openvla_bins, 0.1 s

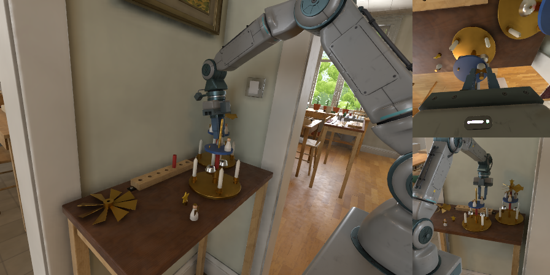R 46 -10 735, 9 99 14, 60 -16 78, 24. Base. Camera 369, 9 -96 -27

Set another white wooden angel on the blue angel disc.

128 128 128 128 128 128 0 128 128 128
